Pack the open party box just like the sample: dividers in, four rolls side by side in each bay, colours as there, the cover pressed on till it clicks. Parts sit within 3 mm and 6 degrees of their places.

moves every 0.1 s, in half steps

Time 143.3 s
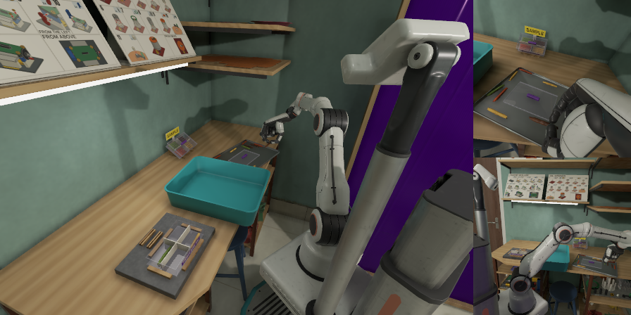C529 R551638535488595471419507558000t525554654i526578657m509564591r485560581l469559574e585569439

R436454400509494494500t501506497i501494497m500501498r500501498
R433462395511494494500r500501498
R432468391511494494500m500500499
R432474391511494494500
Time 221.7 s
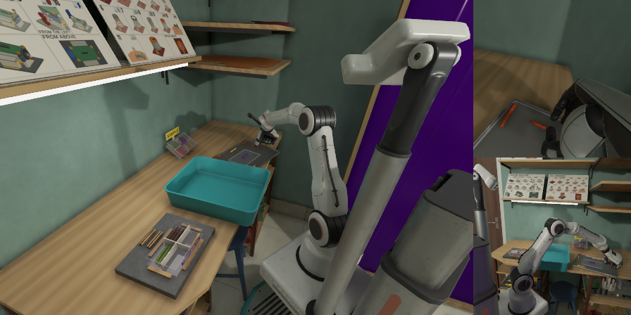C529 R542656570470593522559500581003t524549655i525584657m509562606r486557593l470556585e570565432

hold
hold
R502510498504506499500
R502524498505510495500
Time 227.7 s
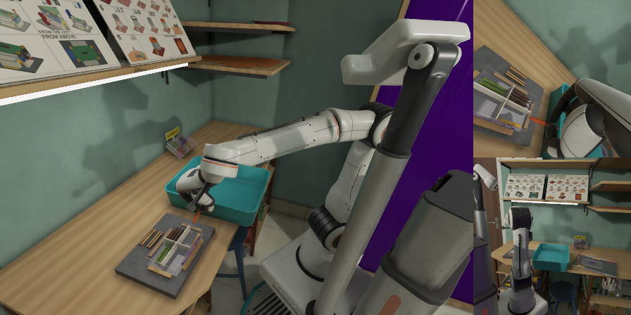C529 R473630388519595523417503556000t525554654i527578657m509564589r485561580l469559572e591549385

R458520382504474493500
R462522395503478495500
R470524415500484498500
R478524437498492500500
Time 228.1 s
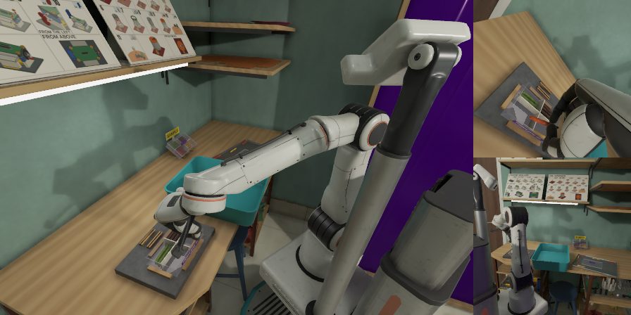C529 R465635368519594530410505544000t525554654i526579657m509564589r485561580l469559572e578549381

R486524458
R492524476
R496514489
hold
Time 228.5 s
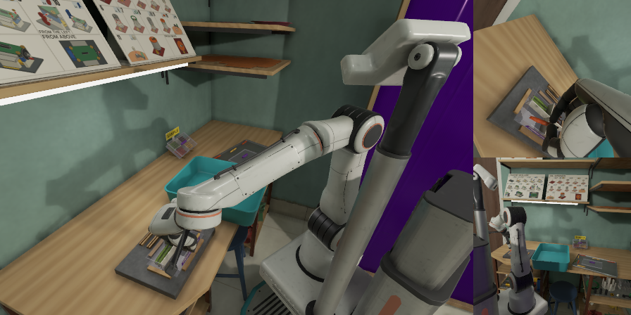C529 R463639363519594529410505544000t525554654i526579657m509564589r485561580l469559572e573550378

hold
hold
hold
R502500502
R501500504
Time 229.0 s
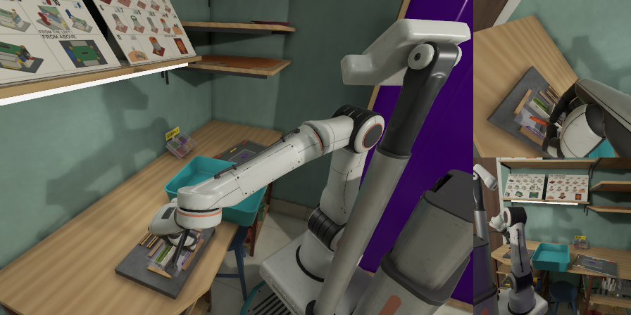C529 R463639363519594528410505544000t525554654i526579657m509564589r485561580l469559572e573550378

hold
hold
hold
R500516498500498500500
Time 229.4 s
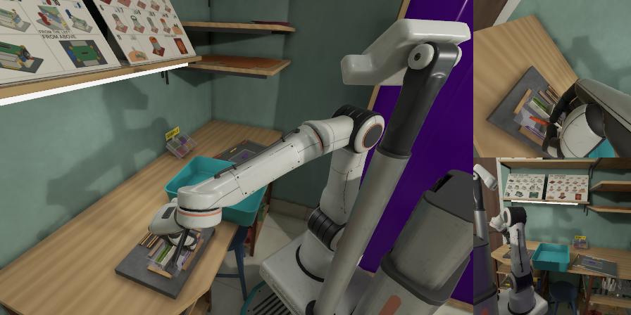C529 R463639363519594528410505544000t525554654i526579657m509564589r485561580l469559572e573550378

R497534495500496498500
R497538495
R499530496
R500518498
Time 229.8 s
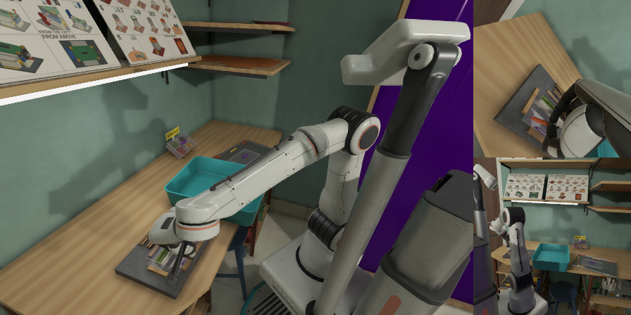C529 R462647362520594529410506542000t525554654i526579657m509564589r485561580l469559572e570550377

R502508500t501504498i501495497
R502502500t500501499i500498499
Rt500499500i500501500
Rt500499500i500502500
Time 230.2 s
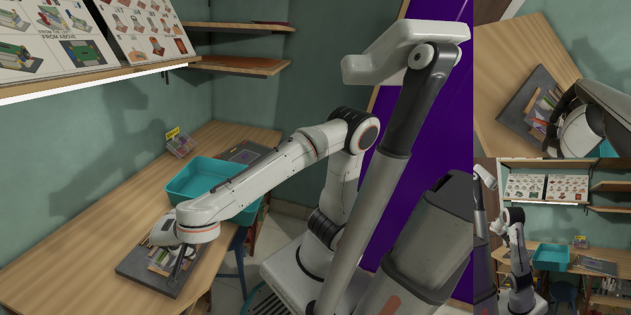C529 R462648362520594529410506542000t525554654i526579657m509564589r485561580l469559572e570550377

Rt500498500i500503500
Rt500496500i499505500m500498506r500499502l501498503
Rm500497510r500497509l501496505
Rm500498511r500499507l501498507
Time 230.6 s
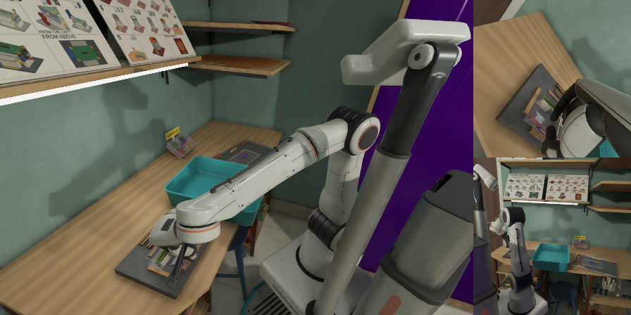C529 R462648362519594529410506542002t525550654i525584657m509561597r486558586l469556577e570550377

Ri500500499r500499503l500499504
Rm499501505r500500503l500500502
Rm499500503l501500502
Rm500500503r500500503l501500502
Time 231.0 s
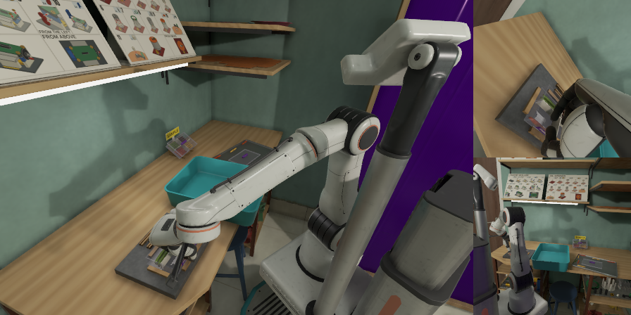C529 R462648362519594529410506542002t525549654i525584657m509561604r486558590l469556581e570550377

Rr500500503l501500502
R502496502m500501502r500500503l500500503
R503486507
R506474513r500499502l501500502
R508464530
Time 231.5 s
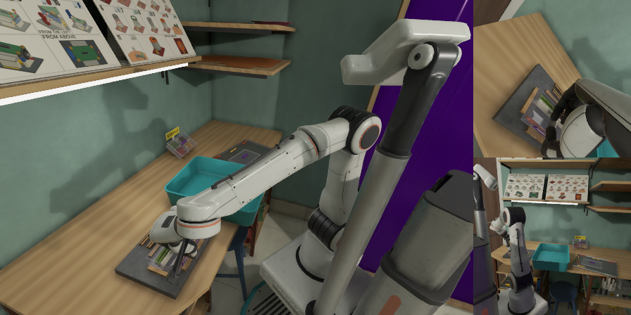C529 R463645363519594529409506542002t525549654i525584657m509562605r486558593l469556584e572550378

R513460549500500502500
R520464573
R526470593500500502500
R529474610499500504500
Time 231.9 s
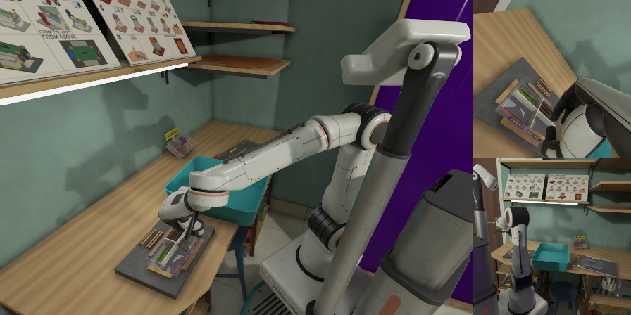C529 R467638378518594528409505542002t525549654i525584657m509562605r486557594l470556584e582549383

R533476621
R534480627501500504500
R534482625501502504500
R535486623501502504500
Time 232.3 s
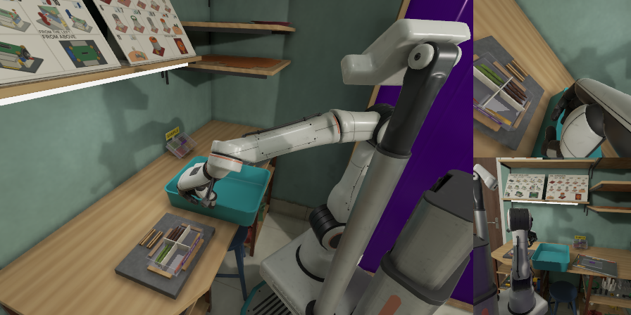C529 R474633405516595527409503542002t525549654i525584657m509562605r486557594l470556584e597550384

R534486625503500507500
R534488625
R534490629503502505500
R532494625501502506500
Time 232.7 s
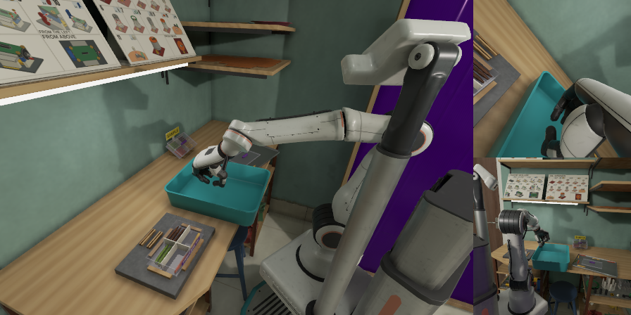C529 R481631432513596526409501542002t525549654i525584657m509562605r486557594l470556584e603552377

R534496627503502507500
R534496627503502505500
R536498629503502505500
R534502629503500507500
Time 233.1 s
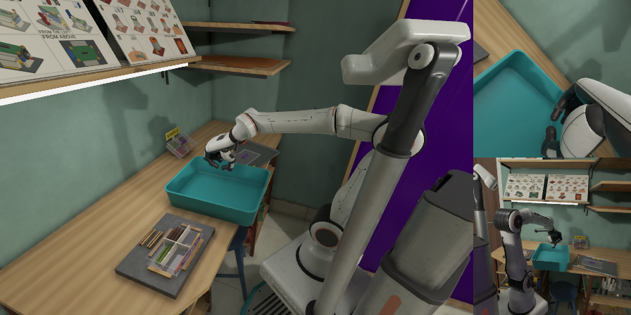C529 R488630460510596526410498543002t525549654i525584657m509562605r486557594l470556584e596551373

R534504627503500507500
R534506627503502505500
R536508629503502505500
R534510627503502505500
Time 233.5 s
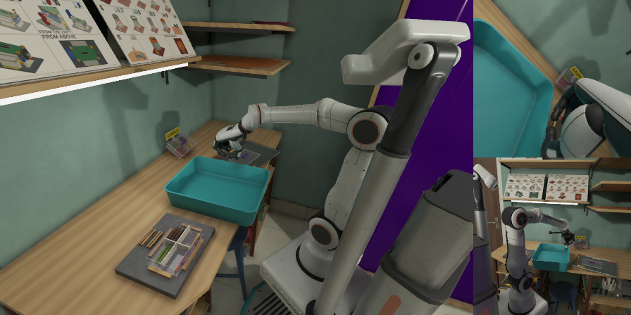C529 R496632488506597525410494543002t525549654i525584657m509562605r486557594l470556584e584549381

R534512627503502505500
R534514627503502505500
R532516625503502507500
R532518625503500507500
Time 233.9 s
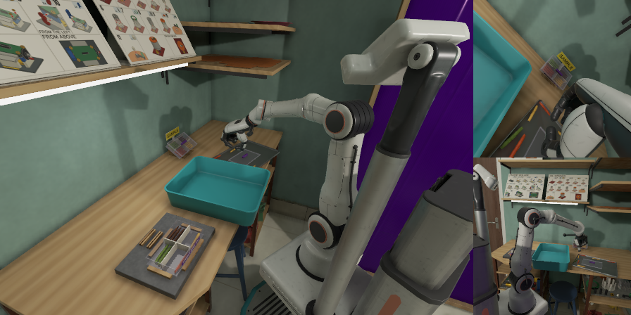C529 R503635515503597525411491544002t525549654i525584657m509562605r486557594l470556584e576551398

R532520625503500505500m499500500
R532522625503502505500i501500500
R532524625503502505500
R532526627503500505500
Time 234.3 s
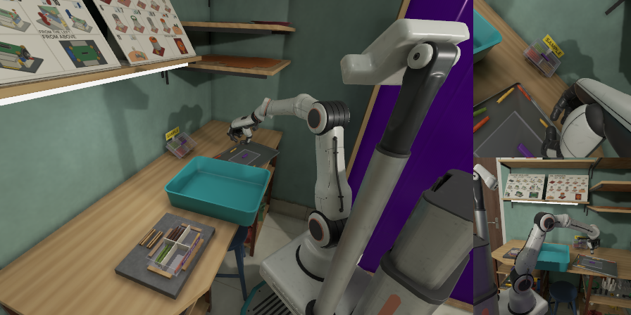C529 R510639542500597525411489544002t525549654i526584657m508562605r486557594l470556584e571558419

R532528625503500507500
R531530622503502507500i499500500m501500500
R529530620503502505500
R527530611503500505500
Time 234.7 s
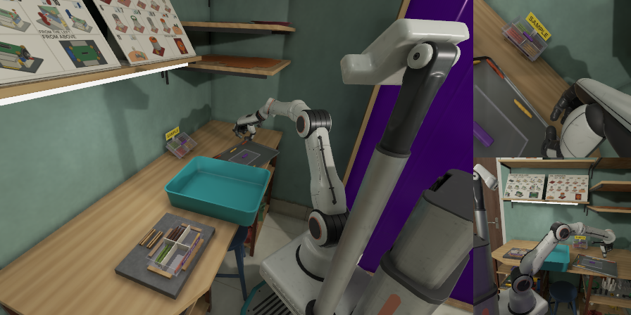C529 R518646570497597525412486545002t525549654i526585657m509562605r486557594l470556584e571573443

R524530596503500505500
R519528579
R512528562504502503500
R506526540
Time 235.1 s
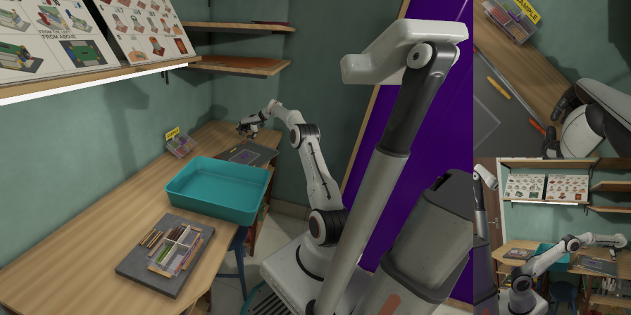C529 R523652588495597525412484545002t525549654i525585657m509562605r486557594l470556584e572592459

R502522523
R498512510
R498504502
hold
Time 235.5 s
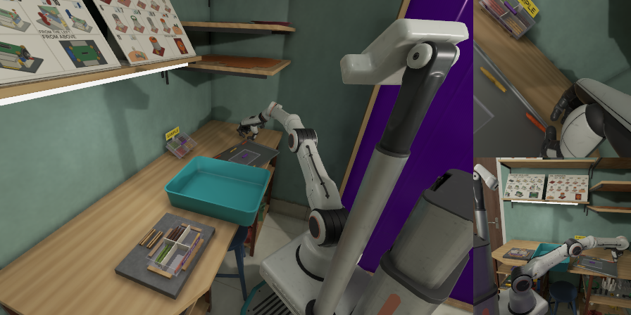C529 R523655591495596526412483545002t525549654i525585657m509562605r486557594l470556584e572597461

hold
hold
hold
R497496495
R497496493
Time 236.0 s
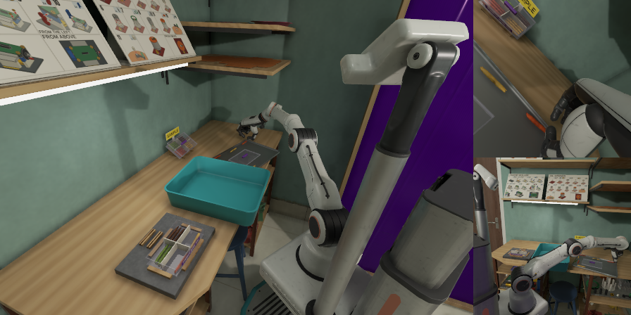C529 R523655591495596526412483545002t525549654i525585657m509562605r486557594l470556584e571597461

hold
hold
hold
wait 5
R502498498
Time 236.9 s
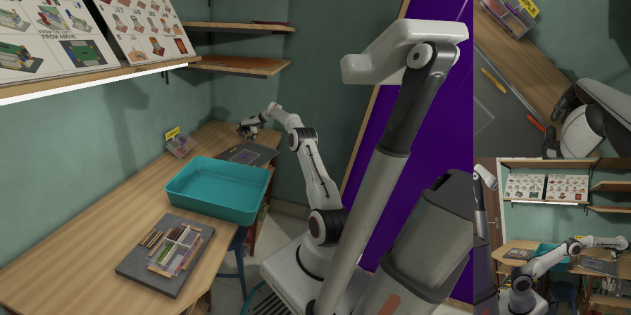C529 R523655590495596526412483545002t525549654i525585657m509562605r486557594l470556584e571596461

hold
hold
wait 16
R500506490500502500500
R502514482500504500500
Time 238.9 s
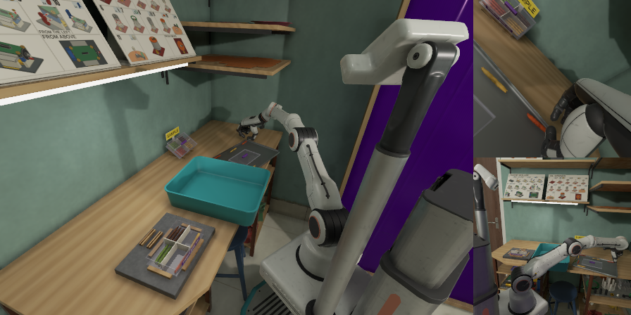C529 R523656590495596526413483546002t525549654i525585657m509562605r486557594l470556584e572595460

R501518486502504500500
R499518494
R501520496
R503518496
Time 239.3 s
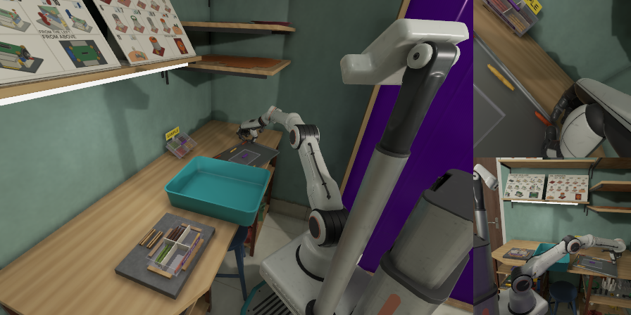C529 R523660588495596527413483547002t525549654i525585657m509562605r486557594l470556584e572592458

R505510495
R509508494
R516508489498500500500
R524506484i500499501
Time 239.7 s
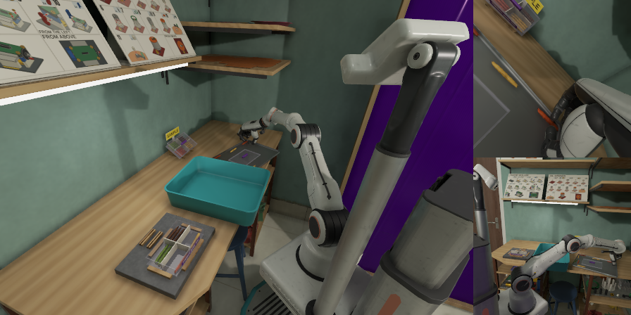C529 R525662587495596527413483547002t525550654i525585656m509562605r486557594l470556584e572590457

R526500483t500499501
R525498485
R514490493
R500482498498502502500t500498502
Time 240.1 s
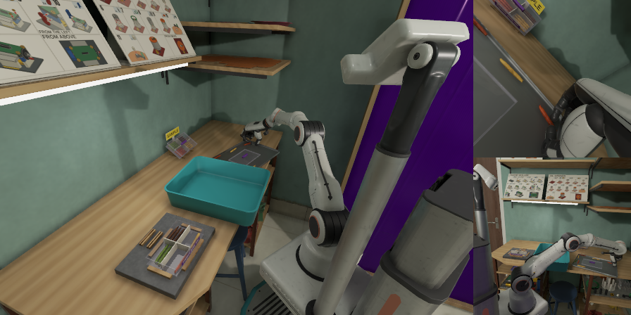C529 R529661585495596526414483547002t525550654i526584657m509562605r486557594l470556584e575586455

R496482501489512506500t500499501
R500486502477522512500
R504488503473526515500t500500499
R505490503472528517500
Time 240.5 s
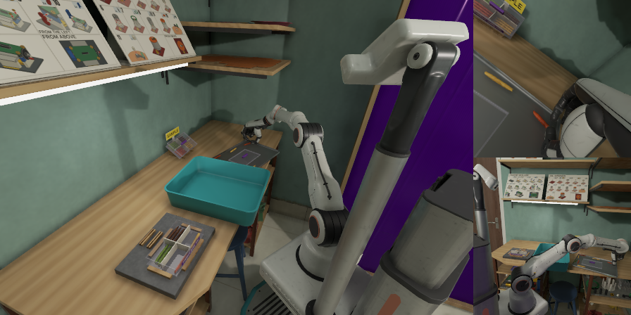C529 R529659585490599513422484561002t525549655i526584657m509562605r486557594l470556584e575590458

R504490501472528517500
R504490501472528517500
R504490501473528515500
R506492501473528515500
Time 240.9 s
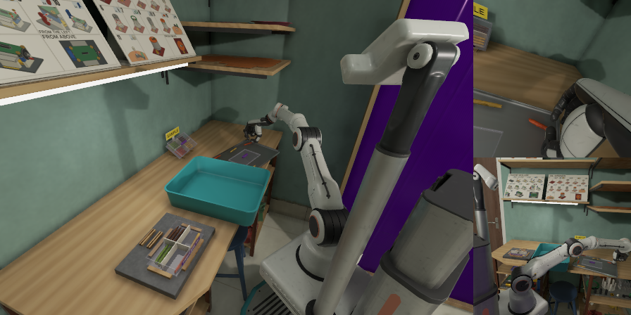C529 R529657584478597495440490579002t524549654i526584657m509562605r486557594l470556584e576596461

R504492501472528517500
R504492501475526515500
R502494498486514507500
R500496498496504501500
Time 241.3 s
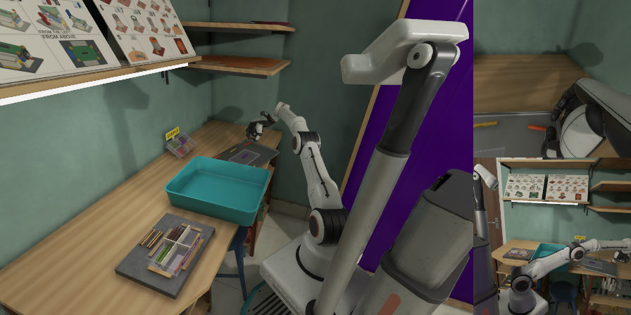C529 R530656584466593483455500589002t524549654i526584657m509562605r486557594l470556584e577602464

R498496498500500500500
hold
R501498496502498498500
R499498496511494496500
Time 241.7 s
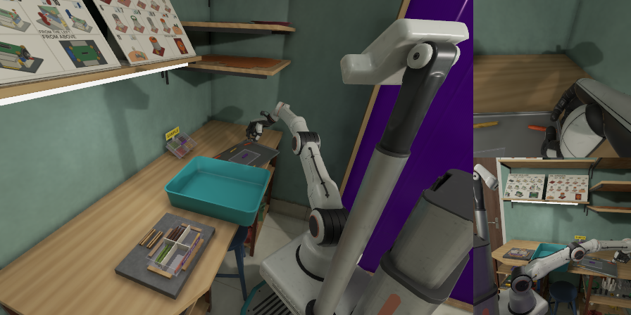C529 R530656584467593483455500589002t524549654i526584657m509562605r486557594l470556584e577602464

R497500493522488492500
R496502491527484487500
R498504491527484487500
R498504491525484487500
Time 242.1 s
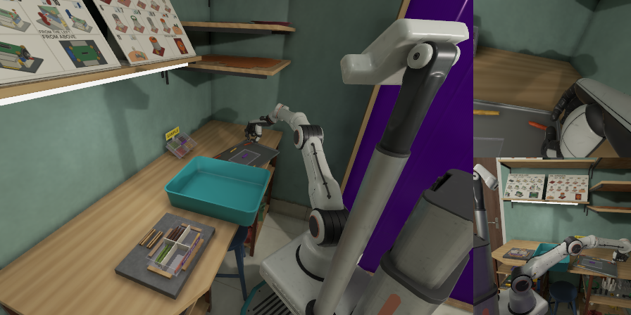C529 R529657584475597497445488583002t524549654i526584657m509562605r486557594l470556584e576591458

R500506492525486489500
R497510493516492493500
R501516496
R500518498
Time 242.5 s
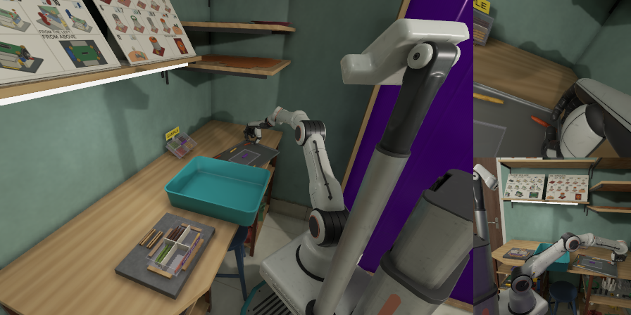C529 R529660583481598507439483577002t524549654i526584657m509562605r486557594l470556584e575586455

R500518498
R503510495
R506500491
R508500489t500500501
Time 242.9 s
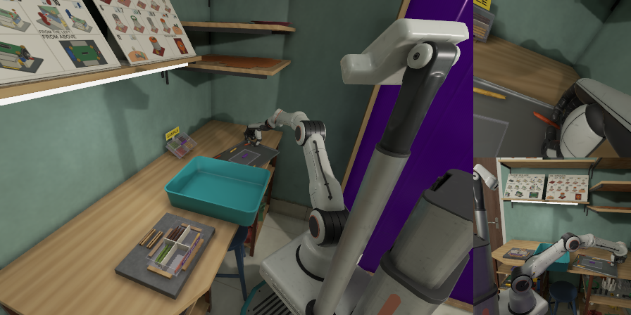C529 R530662583481598507439483577002t525550654i526584657m509562605r486557594l470556584e576586455

R506498491
R503490495
R500482500498500502500
R499478504489504506500
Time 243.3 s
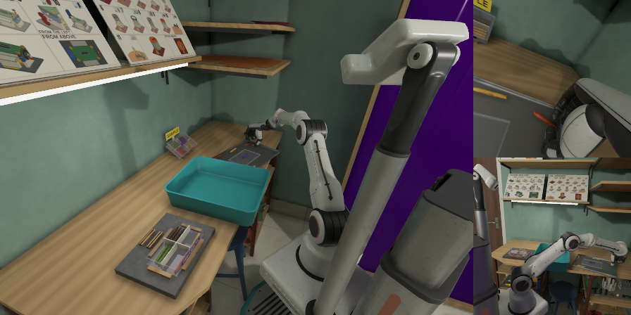C529 R531661582480598506439483577002t525550655i526584657m509562605r486557594l470556584e576585454

R501482504480510510500
R503486505475512511500
R505484503473512511500
R505484503473512511500
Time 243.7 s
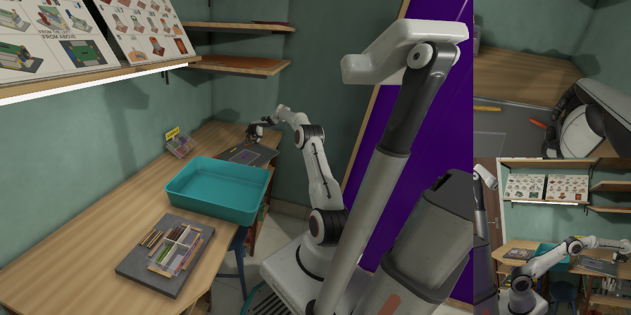C529 R531657582473596491447493584002t525550655i526584657m509562605r486557594l470556584e577594460

R504486503477510512500
R502492500486506507500
hold
hold
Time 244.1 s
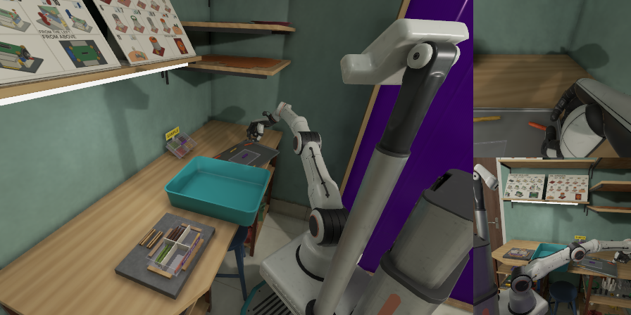C529 R531656583467593482452500588002t525550655i526584657m509562605r486557594l470556584e578602464

R500498498500500500500
hold
hold
R496510499500492500500
